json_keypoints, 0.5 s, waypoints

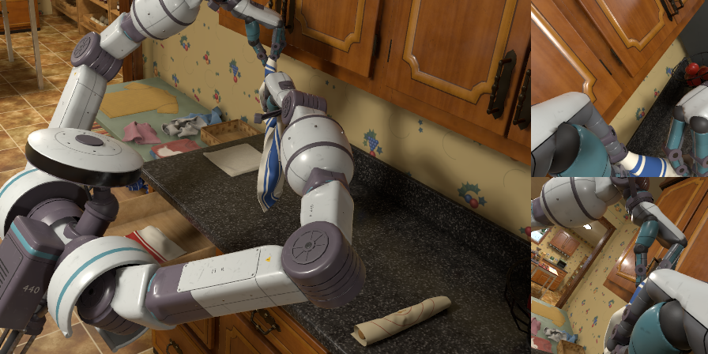R 648 6 1349, 29 61 -74, 32 67 67, 0, tips 18 45 153, 30 56 153, 6 65 155. L 692 74 1452, 20 -8 -98, -80 56 -20, 0, tips 20 -48 154, 30 -64 155, 6 -58 153. Base. Camera -306 -1171 1957, 55 68 -47, 79 -60 6
{"right": {"points": [613.5, -67.5, 1437.3, 644.6, -1.0, 1341.9, 651.0, 12.4, 1355.4], "thumb": [18.4, 45.1, 153.0], "index": [29.7, 56.3, 152.7], "middle": [5.6, 65.1, 155.4]}, "left": {"points": [668.8, 83.0, 1569.6, 684.2, 79.6, 1450.3, 700.2, 68.3, 1454.3], "thumb": [20.4, -47.6, 153.7], "index": [30.4, -64.3, 155.5], "middle": [6.1, -58.0, 153.1]}, "base": [0.0, 0.0, 0.000]}

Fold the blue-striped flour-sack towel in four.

{"right": {"points": [613.5, -67.5, 1437.4, 638.1, -14.5, 1328.3, 657.4, 25.9, 1369.0], "thumb": [21.4, 27.6, 153.9], "index": [29.5, 88.1, 154.2], "middle": [5.6, 88.8, 154.9]}, "left": {"points": [668.7, 83.0, 1569.7, 684.1, 79.6, 1450.3, 700.2, 68.3, 1454.4], "thumb": [25.1, -83.0, 137.6], "index": [28.2, -38.6, 143.5], "middle": [6.8, -49.5, 148.0]}}
